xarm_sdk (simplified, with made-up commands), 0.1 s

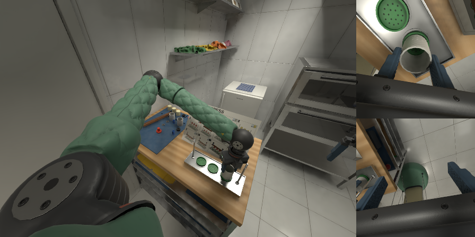R 670 -215 1200, 0 0 -100, 0 -100 0, 110. L 558 103 988, 0 0 -100, 72 -69 0, 51. Base. Head 42 34. Camera 130 58 1541, 61 55 -57, 67 -74 -1
right.set_servo_cartesian([670.1, -215.3, 1199.6, -179.9, 0.1, -0.1])
right.set_gripper_position(850)
left.set_servo_cartesian([557.5, 103.0, 988.3, 180.0, 0.0, 46.3])
left.set_gripper_position(393)
base.move(0.0, 0.0, 0.0)
head.move(42.0, 34.2)

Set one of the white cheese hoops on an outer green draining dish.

right.set_servo_cartesian([669.9, -215.4, 1199.7, -179.9, 0.1, -0.1])
left.set_servo_cartesian([557.1, 102.4, 982.5, 180.0, -0.1, 46.3])
left.set_gripper_position(355)
